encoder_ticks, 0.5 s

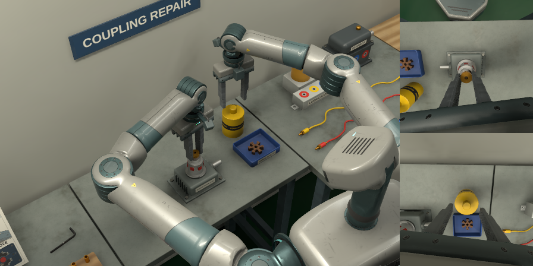R joints 95 12 -89 53 -88 95 -139, 773 -104 154, 0 -1 -100, 0 -100 1, 70. L joints 94 28 -86 95 93 -95 -98, 630 119 144, 1 0 -100, -26 97 0, 29. Torso joints 682. Base. Camera -373 579 1394, 62 -30 -72, -46 -89 -3
3131,2188,1037,2654,1052,3130,469,70,3114,2370,1066,3131,3107,967,936,29,682,0,0,2048

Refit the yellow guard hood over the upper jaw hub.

3132,2189,1037,2655,1052,3130,470,70,3106,2368,1078,3130,3104,959,223,0,682,0,0,2048
